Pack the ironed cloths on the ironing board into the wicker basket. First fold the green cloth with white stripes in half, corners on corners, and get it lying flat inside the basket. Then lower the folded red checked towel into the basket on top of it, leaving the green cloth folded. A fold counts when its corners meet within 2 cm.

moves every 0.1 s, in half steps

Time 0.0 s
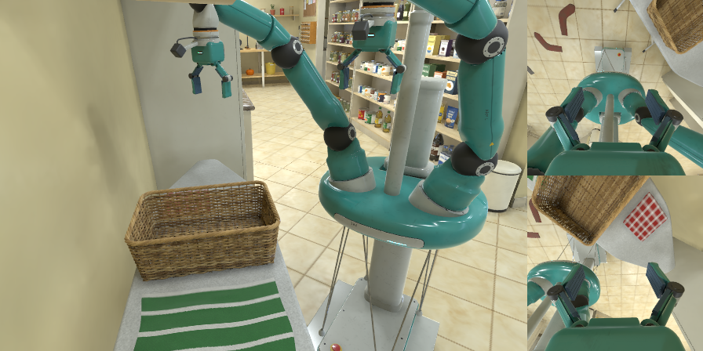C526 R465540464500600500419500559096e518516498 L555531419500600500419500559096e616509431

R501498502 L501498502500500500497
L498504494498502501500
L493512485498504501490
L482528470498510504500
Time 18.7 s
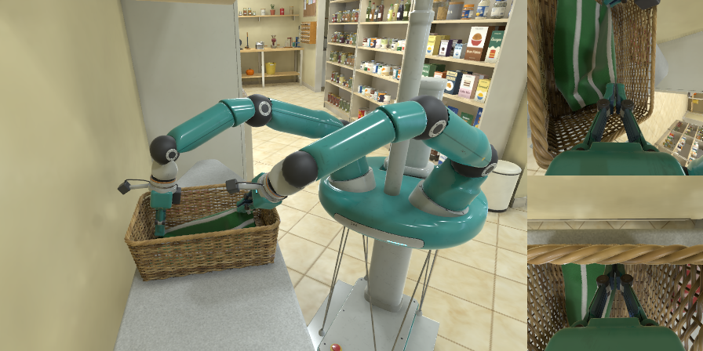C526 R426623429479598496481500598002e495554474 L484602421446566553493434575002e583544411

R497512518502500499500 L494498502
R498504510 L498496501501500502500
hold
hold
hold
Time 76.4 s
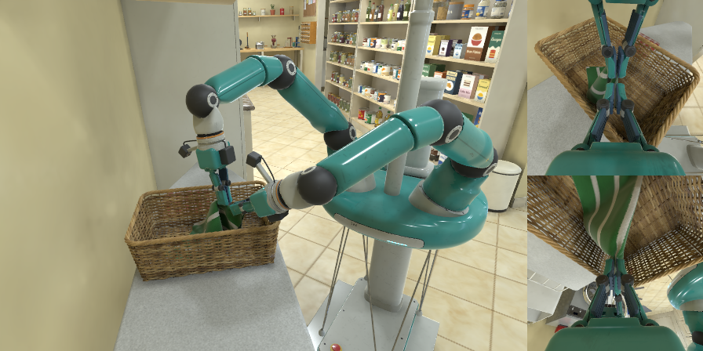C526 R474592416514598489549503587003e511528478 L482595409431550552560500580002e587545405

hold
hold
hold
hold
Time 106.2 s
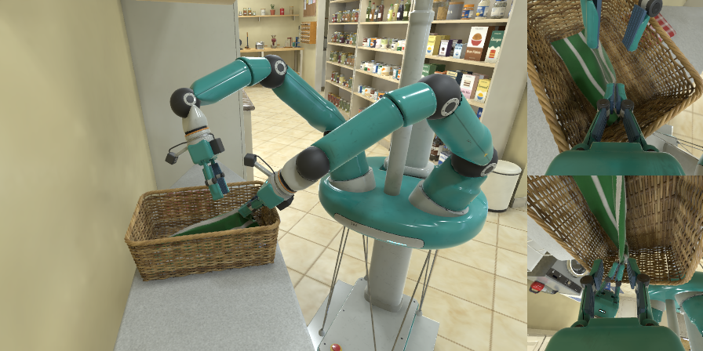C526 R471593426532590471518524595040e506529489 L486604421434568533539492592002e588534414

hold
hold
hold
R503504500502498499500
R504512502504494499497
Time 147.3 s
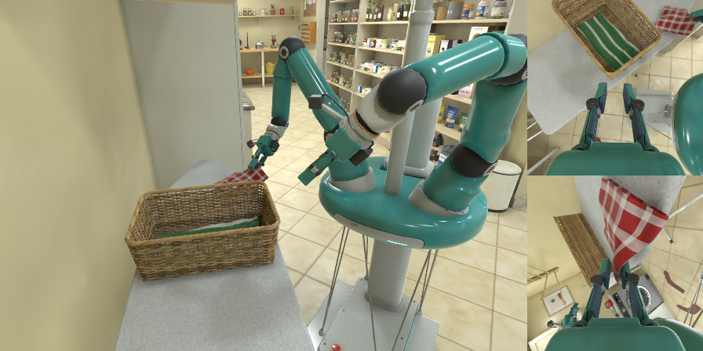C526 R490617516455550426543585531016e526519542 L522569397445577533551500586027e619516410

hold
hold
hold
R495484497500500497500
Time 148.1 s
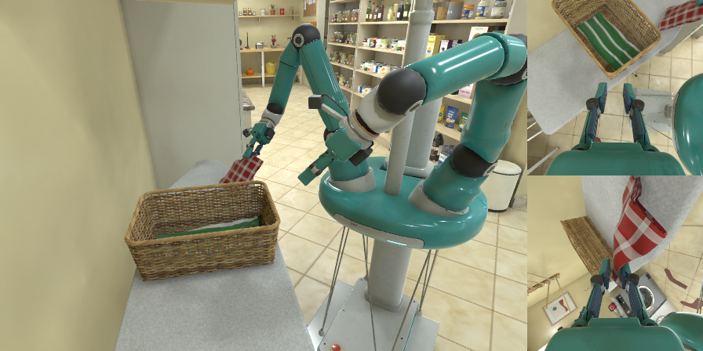C526 R485603512456557431551579532016e536509530 L522569397445577533551500586027e619516410

R469402477507508486500
R468404469507508486500
R467408462507510486500
R467420449507510486500
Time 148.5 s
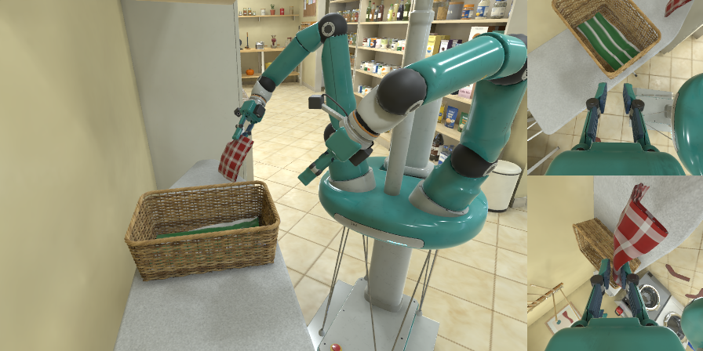C526 R478583504458566438562571534016e555503519 L522569397445577533551500586027e619516410

R466430437505508485500
R464434428505508485500
R464436422507510486500
R465438419505510488500
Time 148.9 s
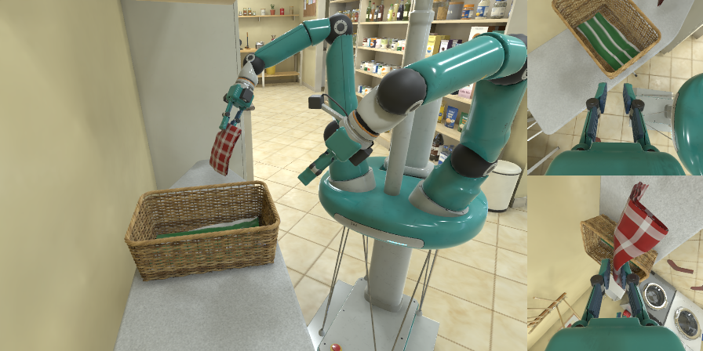C526 R470568488462574445571561534016e561503525 L522569397445577533551500586027e619516410

R466444418505508488500
R465458414505510488500
R465472408504510489500
R469486403502510490500
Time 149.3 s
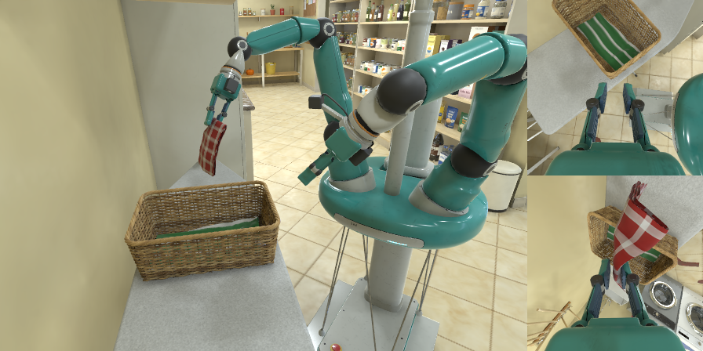C526 R462560468465580451579553531016e549506528 L522569397445577533551500586027e619516410

R469496400501512492500
R470498399499514490500
R470498399499512490500
R469500400501512492500
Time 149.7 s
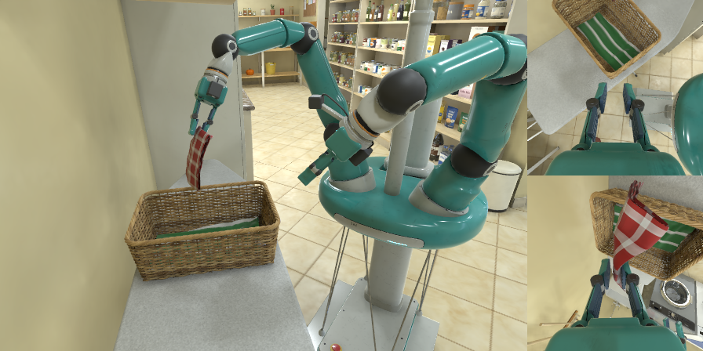C526 R455560445467583455585547524016e533508518 L522569397445577533551500586027e619516410

R467504401502512493500
R468516408502512493500
R469532421501510492500
R470552441499510493500
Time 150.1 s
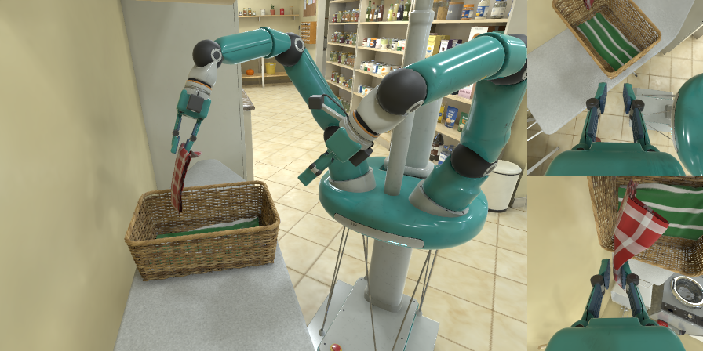C526 R448566426469586459590540517016e520515501 L522569397445577533551500586027e619516410

R472568461500508494500
R480572480500504497500
R489566494499502498500
R496546501
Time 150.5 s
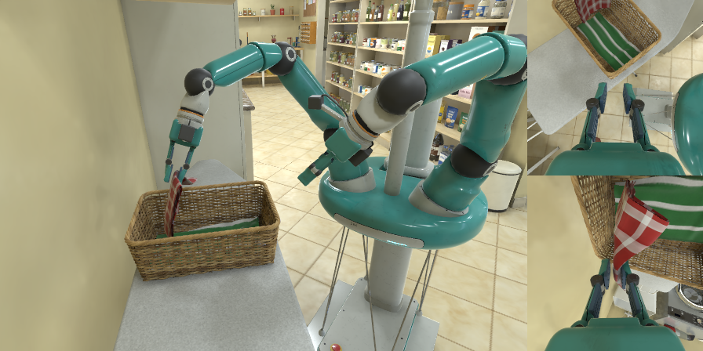C526 R444581421470587460591538514016e513521494 L522569397445577533551500586027e619516410

R498528501502500499500
R501512502502500499500
hold
hold
hold
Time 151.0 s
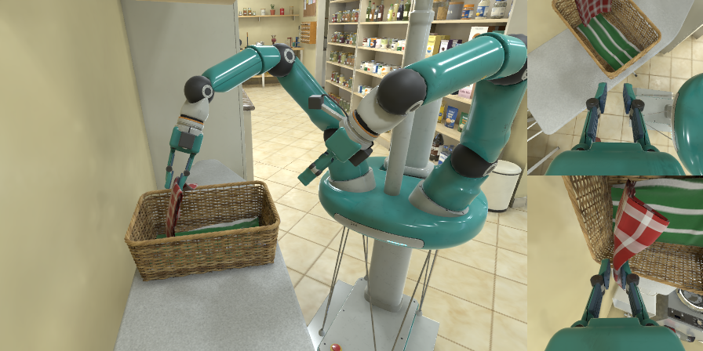C526 R444584422470587461592537514016e512522493 L522569397445577533551500586027e619516410

hold
hold
R500494500
hold
R501496502
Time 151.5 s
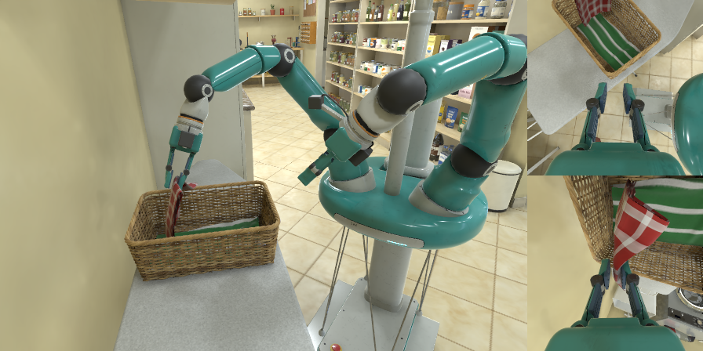C526 R444584421471587461592537514016e512522493 L522569397445577533551500586027e619516410

hold
hold
R501506502
R503516500
R503528500
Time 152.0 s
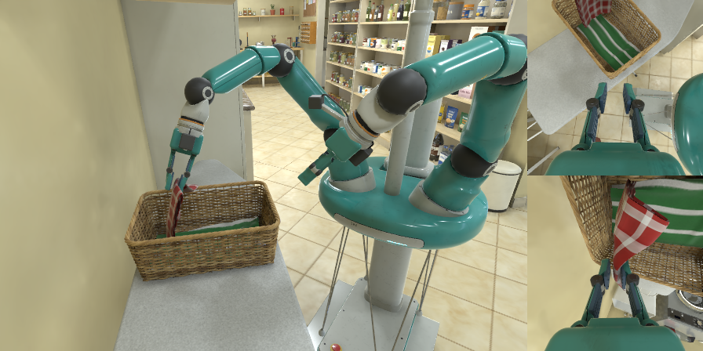C526 R444586421470587461592538514016e512522493 L522569397445577533551500586027e619516410

R506540500
R514544501
R524540503
R532532507
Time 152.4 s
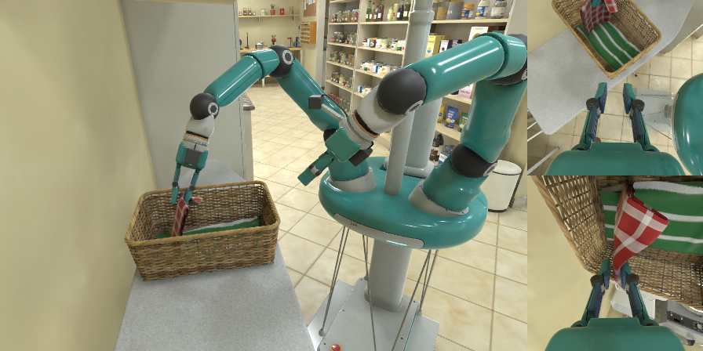C526 R447595421470587461592538514016e512522493 L522569397445577533551500586027e619516410

R539528508
R543530507
R543530507500500497500
R541532507
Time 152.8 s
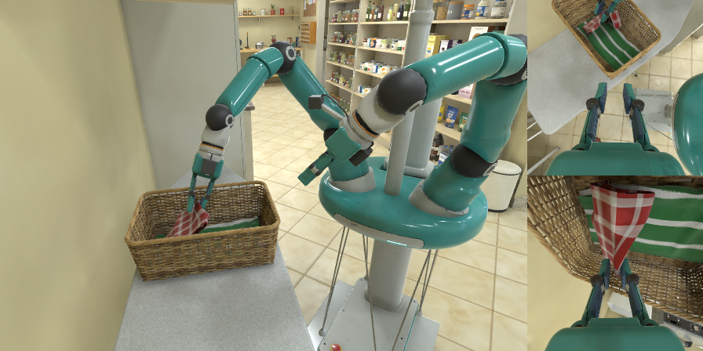C526 R455603423471587461592537514016e514520495 L522569397445577533552500586027e619516410

R538534507500500497500
R532534507502500496500
R527532503502500496500
R518524503
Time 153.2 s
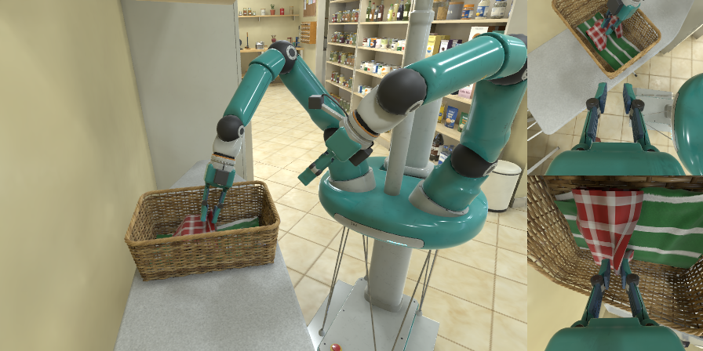C526 R463611424473588461593535514016e514520495 L522569397445577533551500586027e619516410

R513514502
R508506503500500497500
hold
hold
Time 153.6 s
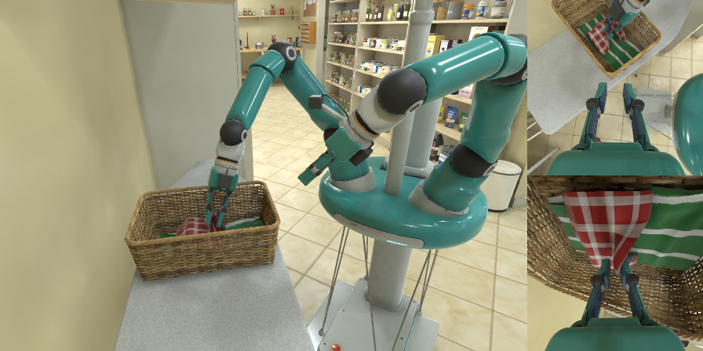C526 R464613424474589461593534514016e514520495 L522569397445577533551500586027e619516410

hold
R501498502
R507498502
R513496502
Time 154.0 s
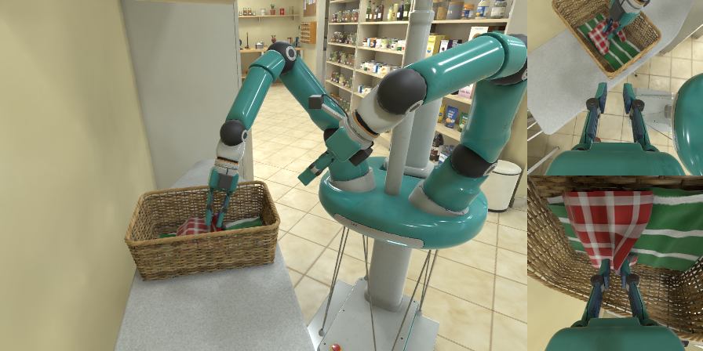C526 R465613424474589462593534514016e514520495 L522569397445577533551500586027e619516410

R517494504
R520496504
R518496503
R513496502
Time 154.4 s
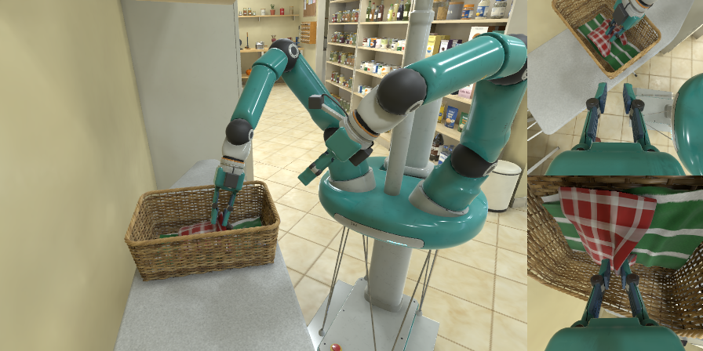C526 R468613425474588461593534514016e516519496 L522569397445577533551500586027e619516410

R508496503
hold
hold
hold
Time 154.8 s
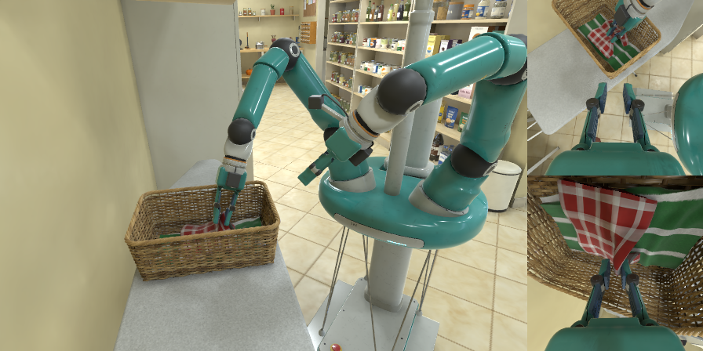C526 R469613425474589461593534514016e516518496 L522569397445577533551500586027e619516410

hold
R500502500
R500508500
R500514500
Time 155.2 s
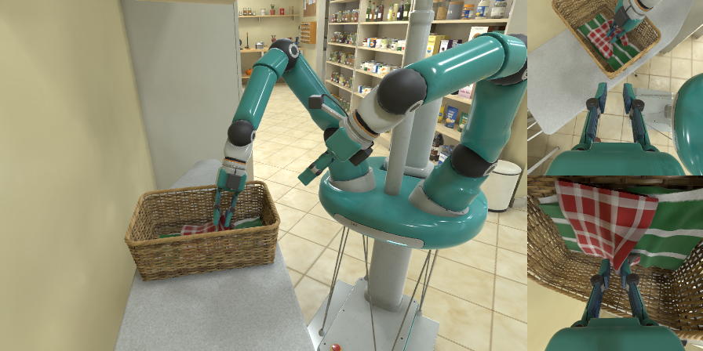C526 R469614425474589461593534514016e515519496 L522569397445577533551500586027e619516410

R500522500
R497526500499500498500
R497524500
R498516501
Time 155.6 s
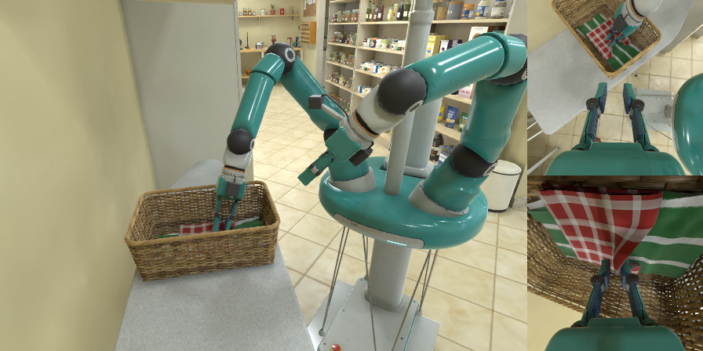C526 R469620425475589461593533514016e513521494 L522569397445577533551500586027e619516410

R501508502502500499500
R500502500
hold
hold
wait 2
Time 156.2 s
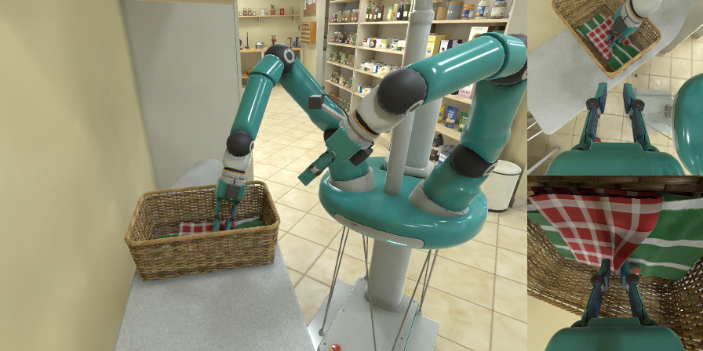C526 R469621425475589462593532515016e512522493 L522569397445577533551500586027e619516410

R501500502
R504500502500500500510
R504500502500500500506
R507500502500500500524
